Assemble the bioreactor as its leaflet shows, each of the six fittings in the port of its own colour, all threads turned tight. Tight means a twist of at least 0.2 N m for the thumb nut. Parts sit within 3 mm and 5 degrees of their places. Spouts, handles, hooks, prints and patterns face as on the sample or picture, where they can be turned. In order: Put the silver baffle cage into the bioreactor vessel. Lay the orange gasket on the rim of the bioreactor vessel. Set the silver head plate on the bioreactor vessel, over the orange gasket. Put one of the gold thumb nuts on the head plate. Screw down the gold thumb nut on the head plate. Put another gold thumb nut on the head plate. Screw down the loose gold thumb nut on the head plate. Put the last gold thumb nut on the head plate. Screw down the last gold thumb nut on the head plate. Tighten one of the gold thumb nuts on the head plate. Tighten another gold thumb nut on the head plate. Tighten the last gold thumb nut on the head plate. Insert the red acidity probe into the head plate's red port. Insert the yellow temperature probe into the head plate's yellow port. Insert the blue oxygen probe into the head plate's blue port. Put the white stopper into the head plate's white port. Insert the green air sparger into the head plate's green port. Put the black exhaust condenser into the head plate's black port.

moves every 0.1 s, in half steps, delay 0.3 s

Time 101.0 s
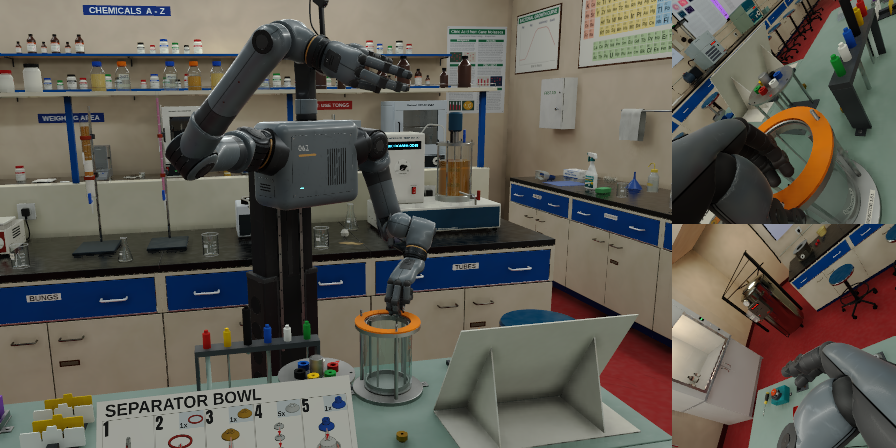C511 R528483538594523526517535408096t517487622i529606623m506607625r487540567e421525577 L541629622496600495549506587032t517478623i526429624m506429624r487460567e547598731

L565452522495502503500e524488512
L584460530493502505500e523486519
L596466535492502506500e526484522
L600472536491502505500e526484522
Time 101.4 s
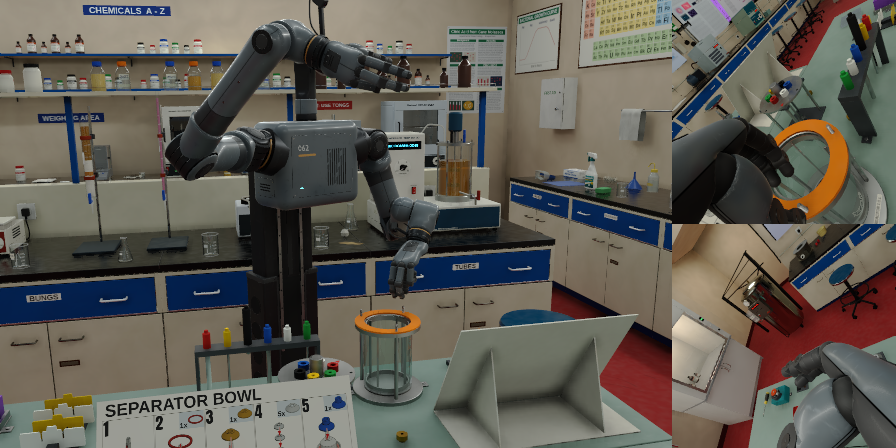C511 R528483537594523526517535408096t517487622i529606623m506607625r487540567e421525577 L546617624495600493550508587032t517478623i526429624m506429624r487460567e552596731

L601476534489502504500e524484518
L600480536491504505500e524484512
L602484537489504507500e526486506
L603488535489502507500e527486502
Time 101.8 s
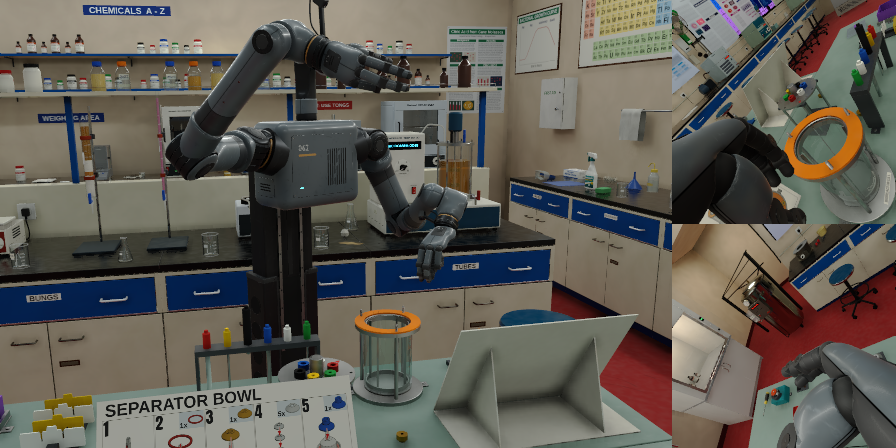C511 R528483538594523526517535408096t517487622i529606623m506607625r487540567e421525577 L567610631492599487550516585032t517478623i526429624m506429624r487460567e557593736

L603492535491502505500e529484496
L603494535491504505500
L601500534491504505500
L597508533492502504500
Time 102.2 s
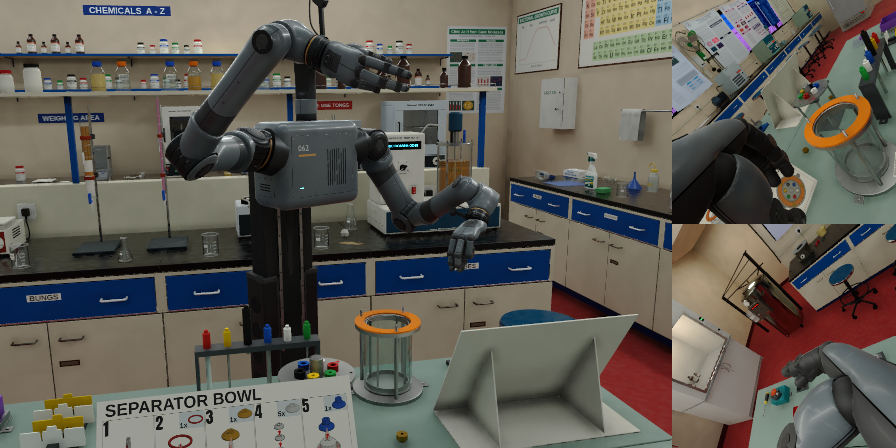C511 R528483538594523526517535408096t517487622i529606623m506607625r487540567e421525577 L589606638487597479552525582032t517478623i526429624m506429624r487460567e563589737

L588516531492500504500
L563522524
L535526514499500502500
L515518507
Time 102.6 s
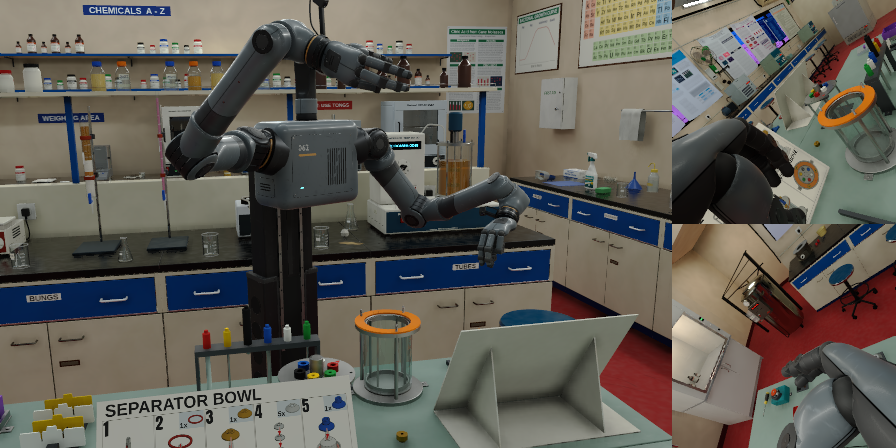C511 R528483538594523526517535408096t517487622i529606623m506607625r487540567e421525577 L610606645482595473552533579032t517478623i526429624m506429624r487460567e571585733

hold
L498500499
hold
Rt500503501i500498501m500497500
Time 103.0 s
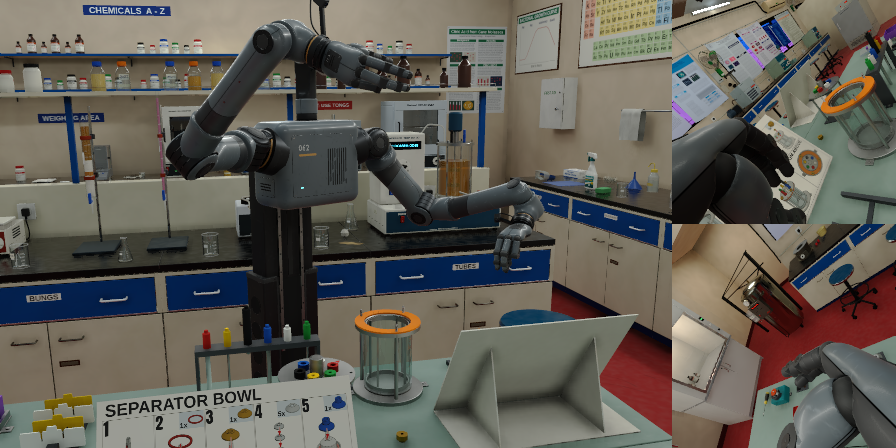C511 R529483538594523526517535408096t517487622i529606623m506607625r487540567e421525577 L617611648481594471552535578032t517478623i526429624m506429624r487460567e572584732

R500500500t500508502i499492501m500492500
Rt500512502i499489501m500488500
R497498500t500510501i499489500m500488500
Rt500511500i499489500m500488500
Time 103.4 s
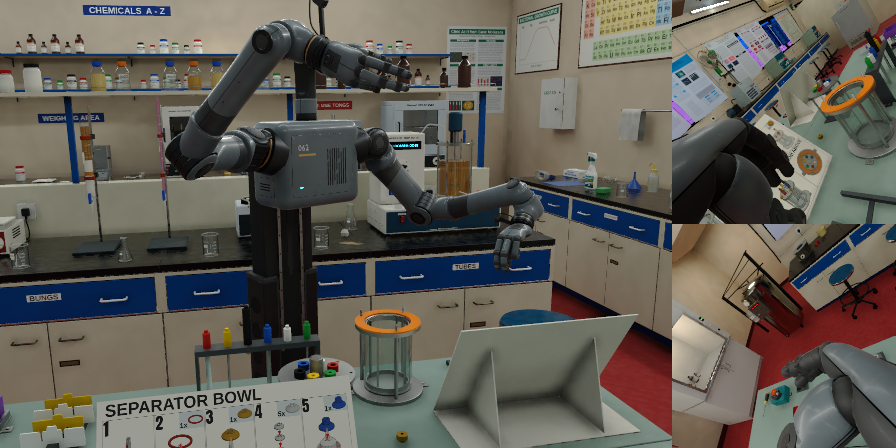C511 R528483538594523526517535408096t517488622i529605624m506605625r487540567e421525577 L617611648481594471552534578032t517478623i526429624m506429624r487460567e572584732

Rt500509500i499488500m500488500
R500500500t500510500i499488500m500488500
Rt500511500i500495500m500494500
Ri500495500m500495500
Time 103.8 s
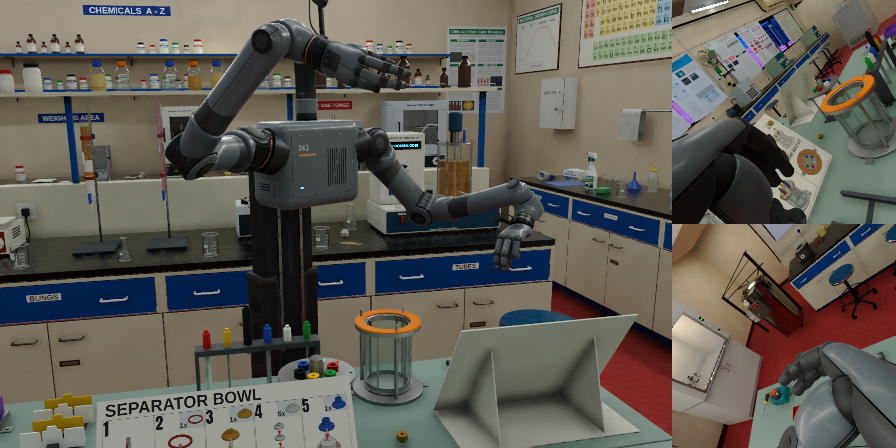C511 R528483538594523526517535408070t517503624i527589625m506590625r487540567e421524577 L617611648481594471552534578032t517478623i526429624m506429624r487460567e572584732

R499500502t500501500r500500499
Rt500510498i499491499m500491498r500500497
Rt500502500i500499500m500498500r500501500
Rt500510499i500496500m500495500r500500499
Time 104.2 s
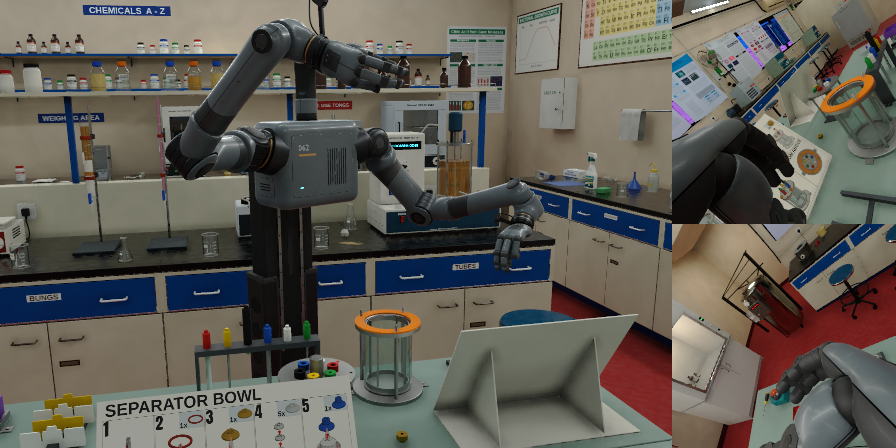C511 R528483537594523526517535408049t517514624i527580625m506580625r487540567e421525577 L617611648481594471552534578032t517478623i526429624m506429624r487460567e572584732

Rt500497500i500503500m500503501r500500501
hold
Rr500500501
R505502504503498497500
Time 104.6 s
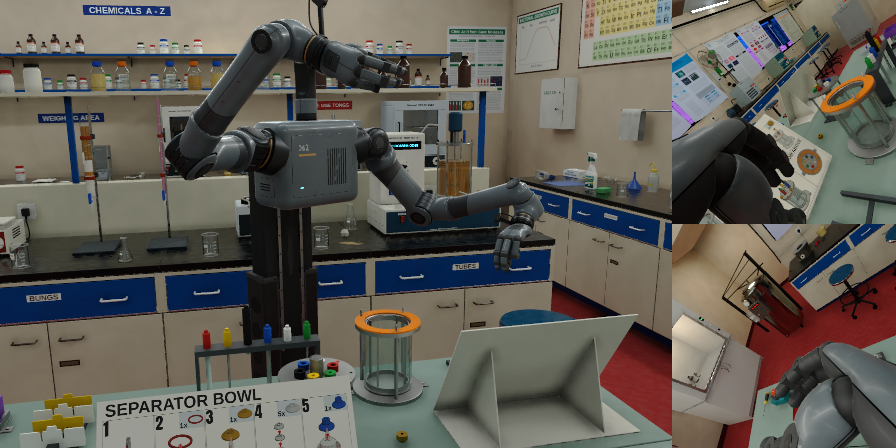C511 R528483538594523526517535408038t517520623i526575625m506575624r487540566e420525577 L617611648481594471552534578032t517478623i526429624m506429624r487460567e572584732

R514504509506496492500
R523508513511496486500
R530510517519494480500e503524500
R536512522526492475500e503524500
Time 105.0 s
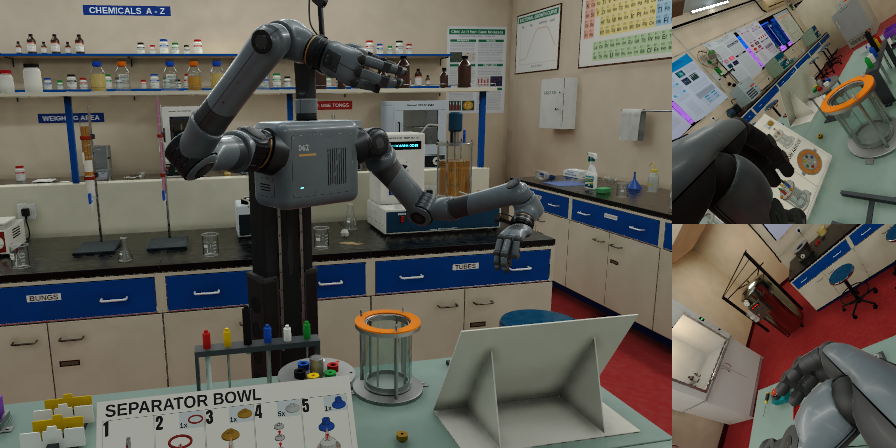C511 R529483538594521527518536408045t517516623i526578624m506578625r487540567e421526577 L617611648481594471552534578032t517478623i526429624m506429624r487460567e572584732

R541512526533492470500e504534501
R541514526540492463500e510542500
R537514525548492457500e510552503
R532516521558492455500e508556506
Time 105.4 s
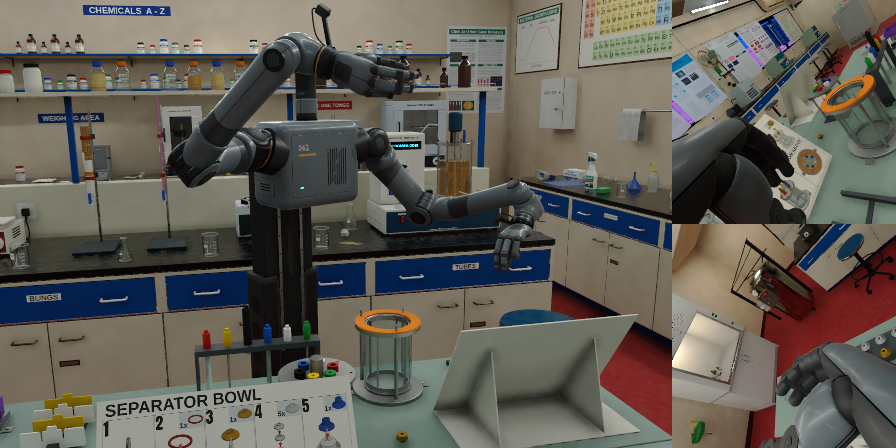C511 R536485543594502533529545416046t517516623i526578624m506578625r487540567e422531577 L617611648481594471552534578032t517478623i526429624m506429624r487460567e572585732

R523518513568492452500e507562511
R514524501578494450500e503566515
R505532488586498446500e503574521
R492546472594502445500e503578528
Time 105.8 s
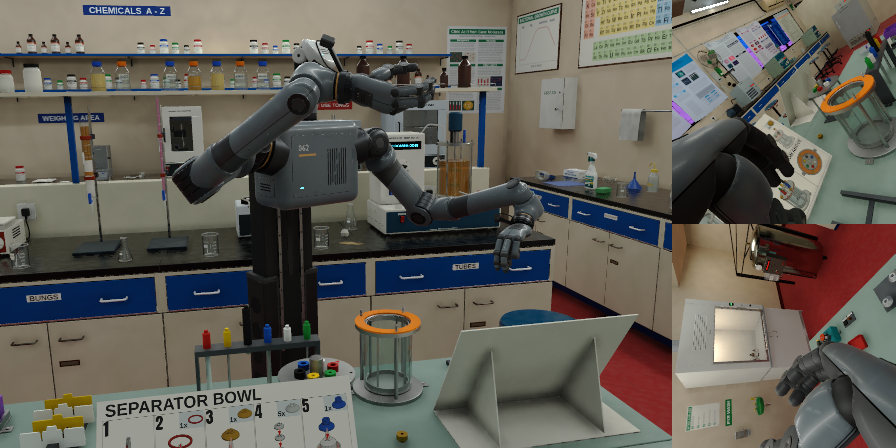C511 R543486547586459531551561439046t517516623i526578624m506578625r487540567e424543578 L617611648481594471552534578032t517478623i526429624m506429624r487460567e572584732

R482566456604504446500e500580534
R472590446610508448500
R464618440614514449500
R453648438620518448500
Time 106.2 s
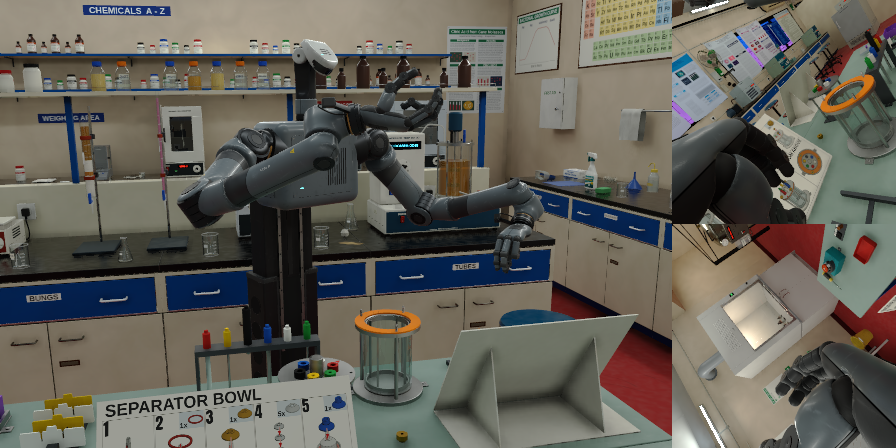C511 R542493542560421490577561482046t517516623i526578624m506578625r487540567e424559584 L617611648481594471552534578032t517478623i526429624m506429624r487460567e572584732

R437676438628524448500
R419694444632528450500e487574572
R408686455622528455500e484564573
R406668469610524461500e483552568
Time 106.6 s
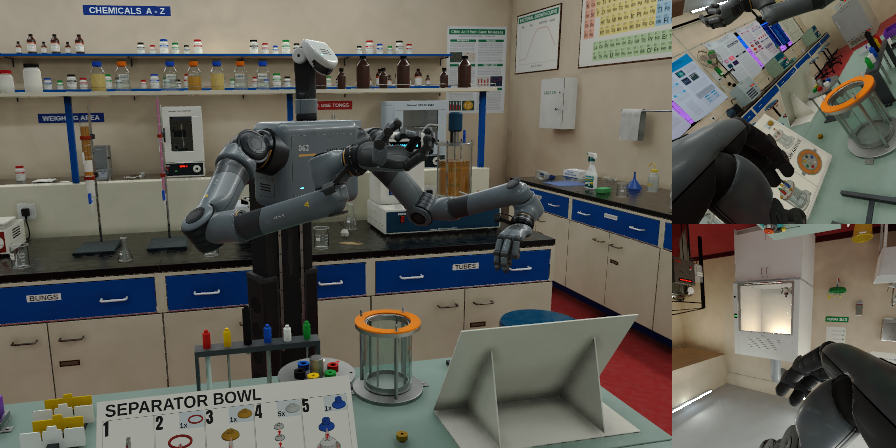C511 R532521526526444421596526513046t517516623i526578624m506578625r487540567e422575595 L617611648481594471552534578032t517478623i526429624m506429624r487460567e572584732

R412650484597520463500e484542564
R421636505588518469500e486534561 L500500500
R430626523581514471500e486530558
R440614539577512473500e486526558
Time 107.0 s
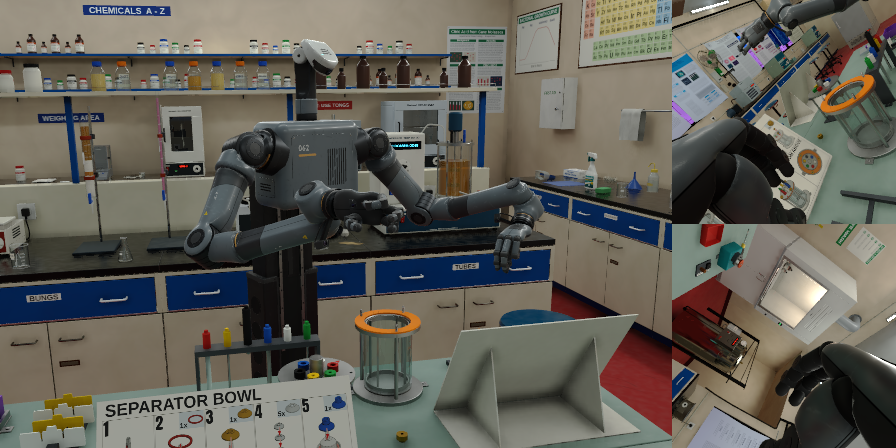C511 R512563517503522403599486499046t517516623i526578624m506578625r487540567e418587610 L617611648481594471552534578032t517478623i526429624m506429624r487460567e572584732

R449600549570510475500e487520554
R457584555564508475500e488516552
R463570558557504477500e489514548
R468556554549502481500e490510544
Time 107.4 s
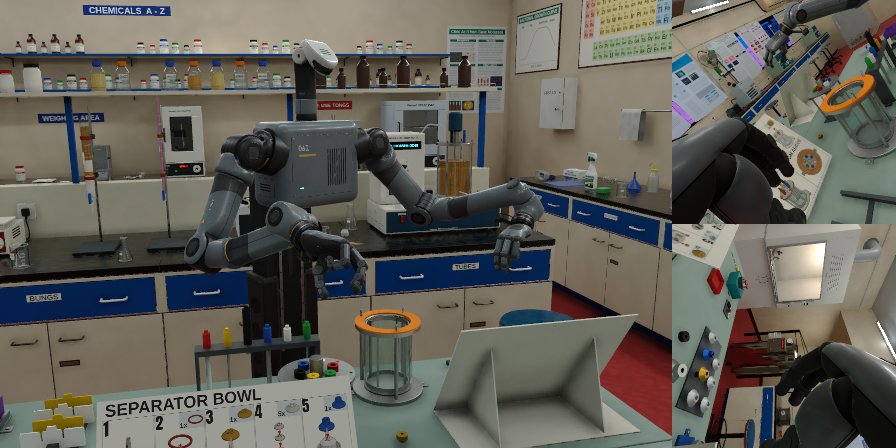C511 R498591524505572431593471476046t517516623i526578624m506578625r487540567e415593623 L617611648481594471552534578032t517478623i526429624m506429624r487460567e572584732

R475542552542502483500e491508539
R480532546535502485500e492506532
R484522539529502487500e493504528
R487516531522500489500e495502522
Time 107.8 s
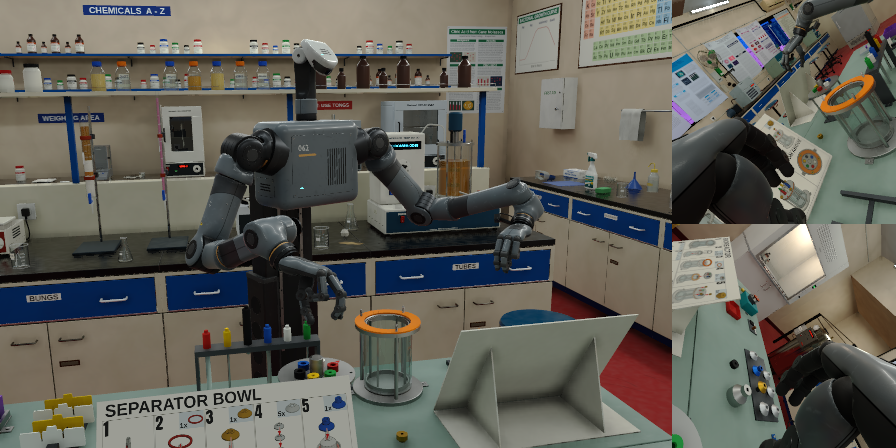C511 R490606537517592464587469461046t517516623i526578624m506578625r487540567e413595633 L617611648481594471552534578032t517478623i526429624m506429624r487460567e572584732

R492510522516500493500
R495504512
R497502503503500500500
hold
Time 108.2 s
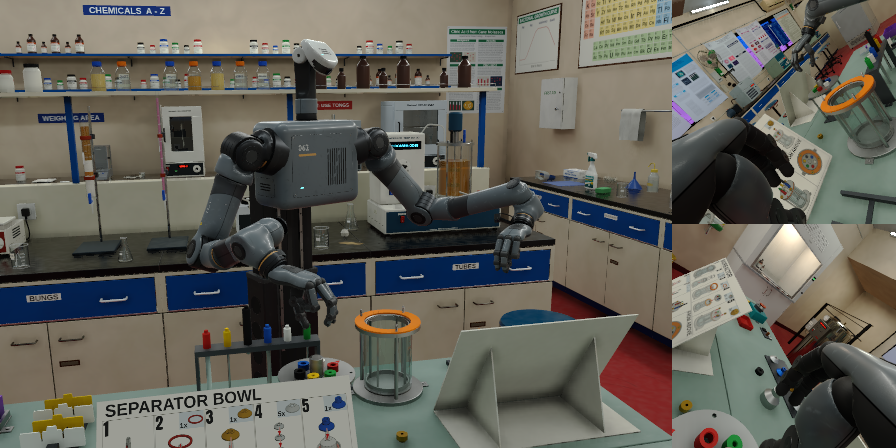C511 R488611546526595482583469454046t517516623i526578624m506578625r487540567e412596638 L617611648481594471552534578032t517478623i526429624m506429624r487460567e572584732

R500500500
hold
R500502500
R500512500503500505500
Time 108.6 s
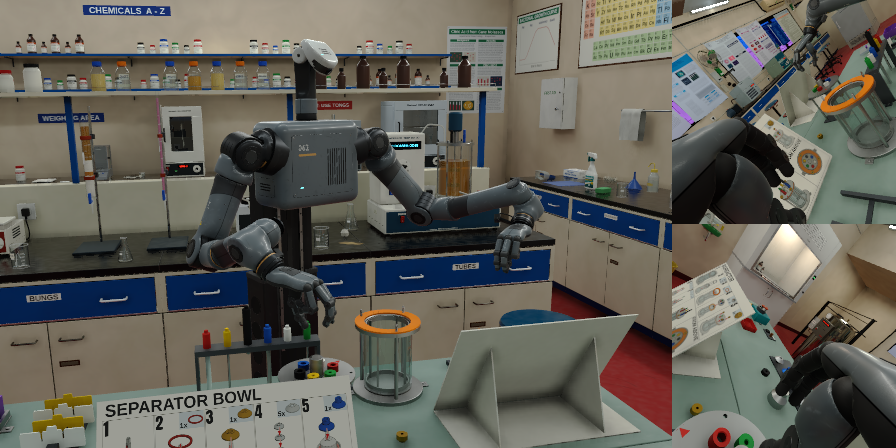C511 R487612547527595485583469453046t517516623i526578624m506578625r487540567e412596638 L617611648481594471552534578032t517478623i526429624m506429624r487460567e572584732

R500524497507500511500
R501534496509500518500
R502538494512500523500
R502540494512500526500
R501538496512500526500
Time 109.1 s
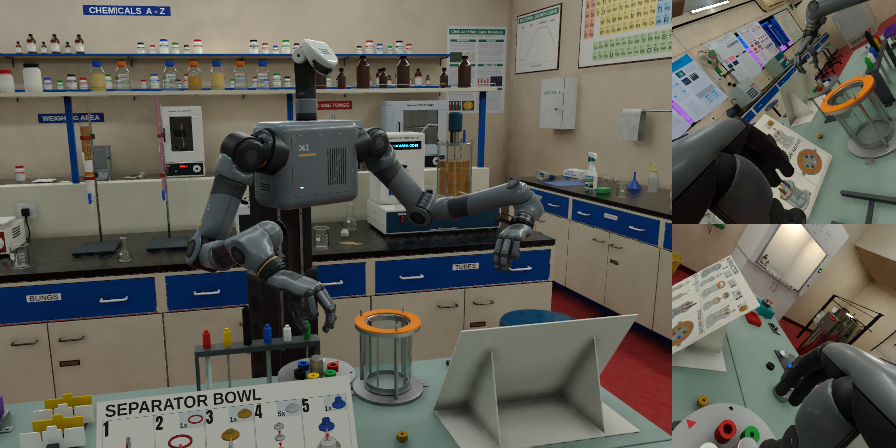C511 R487615547522597488584475452046t517516623i526578624m506578625r487540567e412596637 L617611648481594471552534578032t517478623i526429624m506429624r487460567e572584732

R500534497510502519500
R500526497505502512500
R500514500502500507500
hold
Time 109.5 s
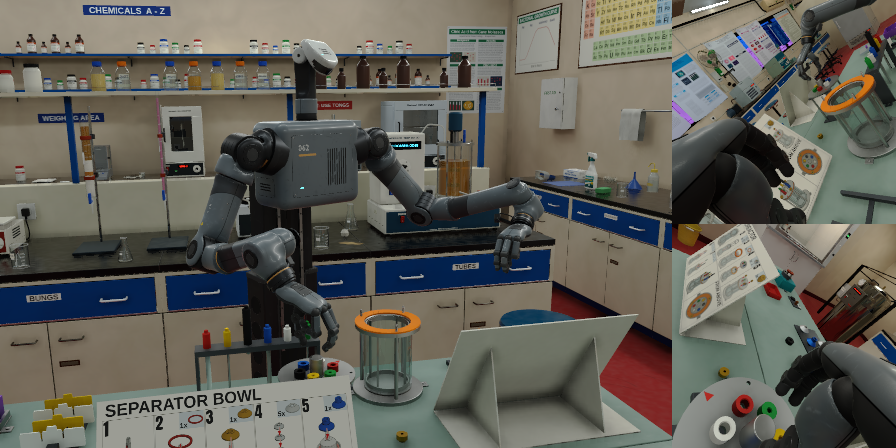C511 R487624546504600497587495451046t517516623i526578624m506578625r487540567e414595630 L617611648481594471552534578032t517478623i526429624m506429624r487460567e572584732

hold
R502514501
R502528501
R502532501501498498500
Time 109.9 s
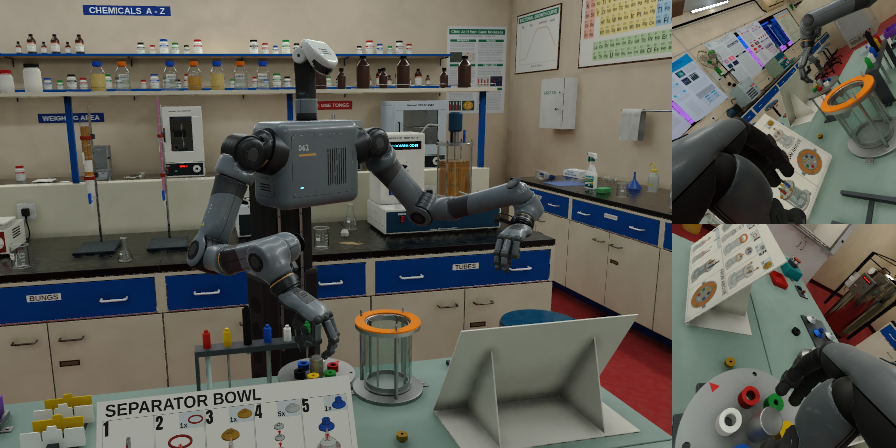C511 R487627546499600499587500450046t517516623i526578624m506578625r487540567e415594628 L617611648481594471552534578032t517478623i526429624m506429624r487460567e572584732

R502528501
R500516500
R499506502
hold
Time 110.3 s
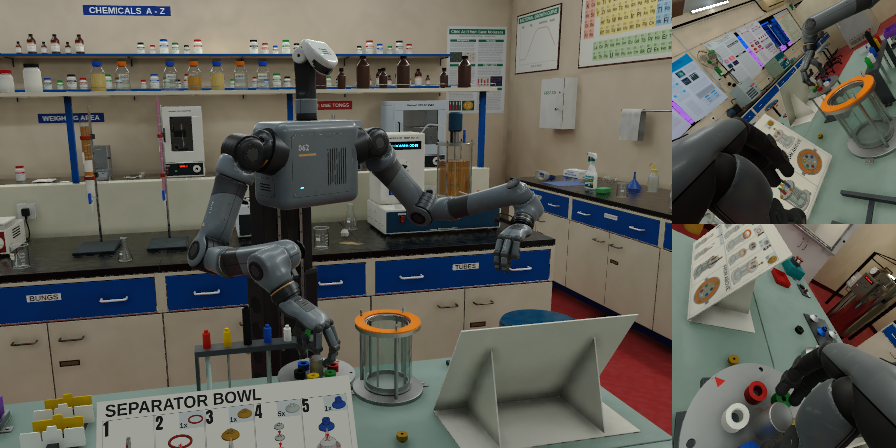C511 R487633546500600500587500451046t517516623i526578624m506578625r487540567e415595629 L617611648481594471552534578032t517478623i526429624m506429624r487460567e572584732

hold
Rt500503500i500498500m500497500
Rt500506500i500496500m500495500
Ri500496500m500495500
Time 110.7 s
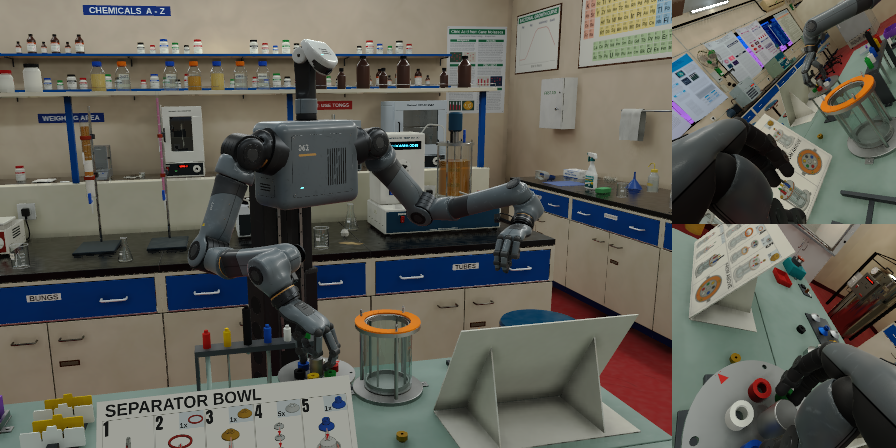C511 R487633546500600500587500451046t517516623i526578624m506578625r487540567e415595629 L617611648481594471552534578032t517478623i526429624m506429624r487460567e572584732

Rt500504500i500496500m500495500
Rt500503500i500496500m500495500
Rt500503500i500496500m500495500
Rt500503500i500496500m500495500
Rt500503500i500496500m500495500
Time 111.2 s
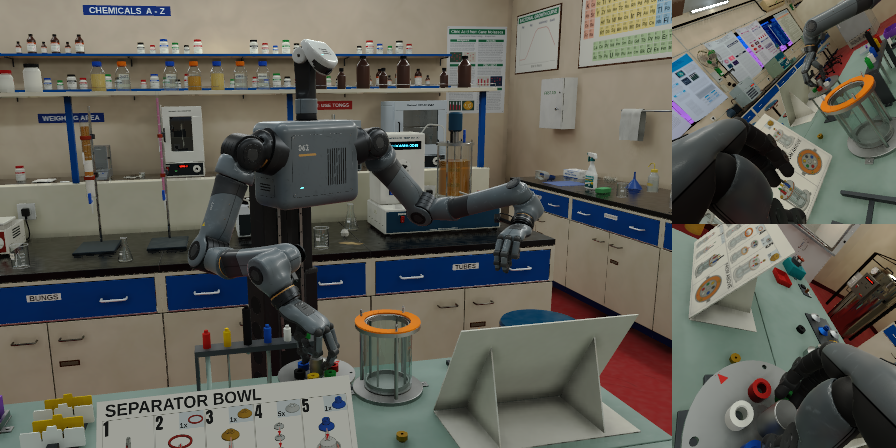C511 R487633546500600500587500451034t517521623i526573624m506572625r487540567e415595629 L617611648481594471552534578032t517478623i526429624m506429624r487460567e572584732

Rt500503500i500496500m500499500
Rt500503500i500496500
Rt500499500i500499500
Rt501511498i500496499m500493498r500500499
Rt502521494i499491497m500488495r500500497
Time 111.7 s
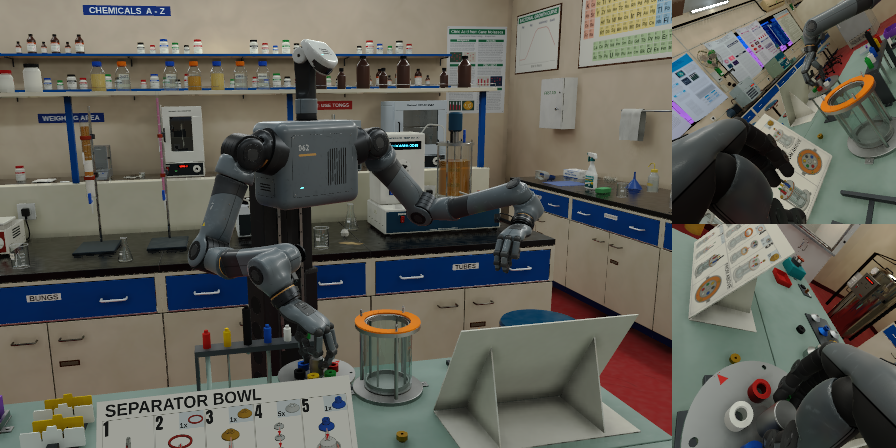C511 R487633546500600500587500451026t517525623i525567625m506567625r487540567e415595629 L617611648481594471552534578032t517478623i526429624m506429624r487460567e572584732

Rt502522493i499489497m500487495
Rt502522493i499488497m500487495r500500497
Rt502522493r500500497
R500498500r500500497
Rt502523492m500487495r500500497
R500496500
Rr500501497
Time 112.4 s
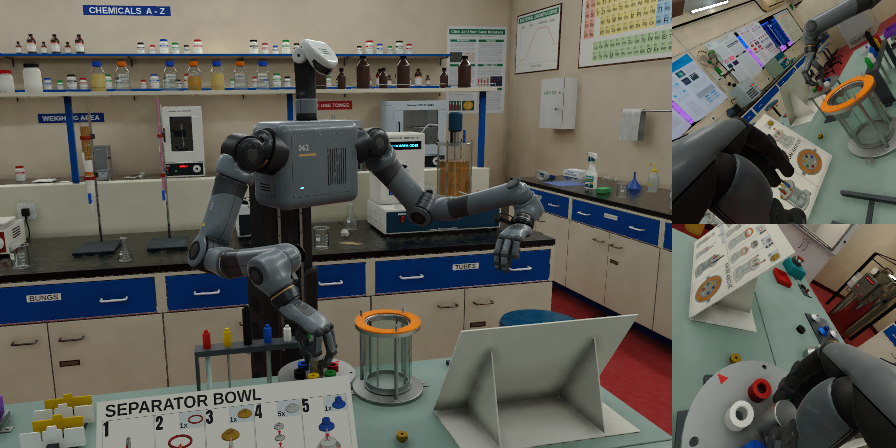C511 R487633546500600500587500451021t517528623i525566624m506565624r487540562e415595629 L617611648481594471552534578032t517478623i526429624m506429624r487460567e572584732

R500494500t502525492i499487496m500486495
R500492500t503528490i499486495m500485494r500501498
R500490500t503531488i499484495m500483493r500501499
R500486500r500501499
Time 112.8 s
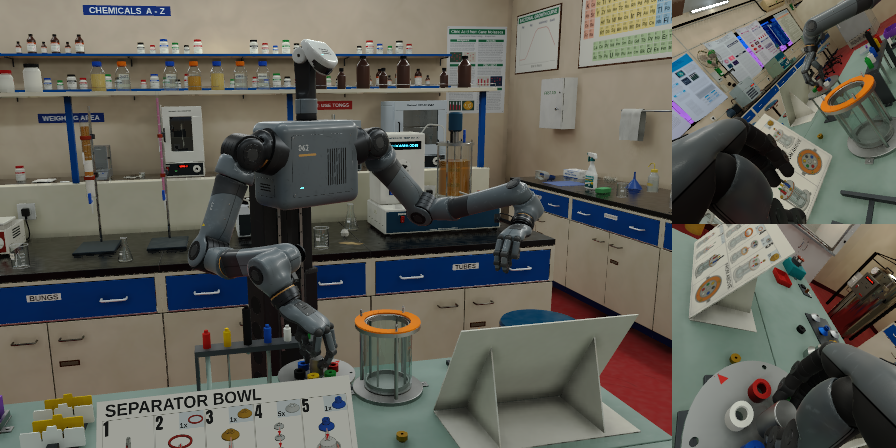C511 R487633546500600500587500451021t517528623i525566624m506565625r487541559e415595629 L617611648481594471552534578032t517478623i526429624m506429624r487460567e572584732

R500482500r500501499
R500482500m500483492
hold
hold
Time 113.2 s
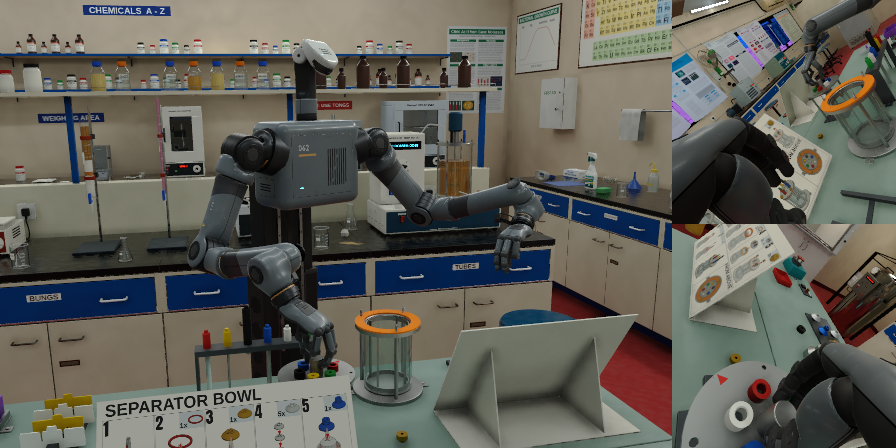C511 R487633546500600500587500451021t517528623i525565625m506565625r487542557e415595629 L617611647481594471552534578032t517478623i526429624m506429624r487460567e572584732

hold
R500474503
R499454502
R499420502e503496487
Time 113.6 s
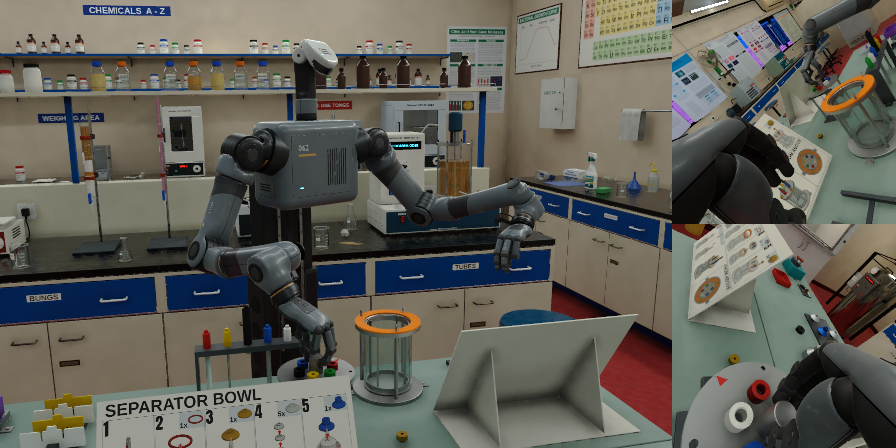C511 R487632546500600500587500451021t516528623i525565625m506565625r486543556e415595629 L617611647481594471552534578032t517478623i526429624m506429624r487460567e572584732

R500402503e504494480
R502390504
R500386503
R499388502
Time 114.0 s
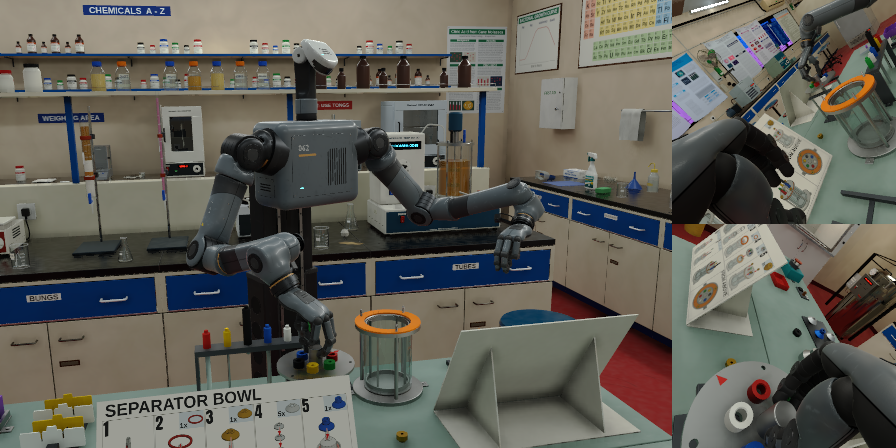C511 R487621546500600500587500451021t516528623i525565625m506565625r486543556e415594626 L617611647481594471552534578032t517478623i526429624m506429624r487460567e572584732

R499396502t505531488
R501414506
R505432512500498500500
R518444528500492500500
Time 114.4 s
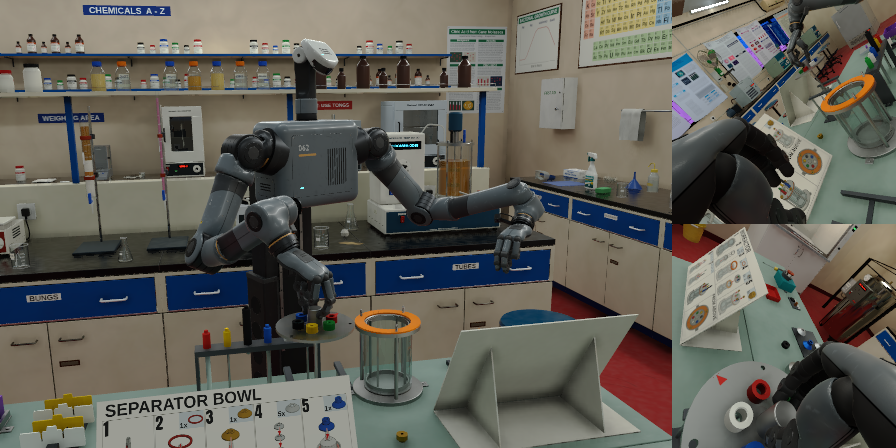C511 R487600546500600500587500451021t516528623i525565625m506565625r486543556e416590618 L617611647481594471552534578032t517478623i526429624m506429624r487460567e572584732

R532446547499484502500
R546450567499476502500
R556454580500470500500e526502485
R561458586501466498500e533502485
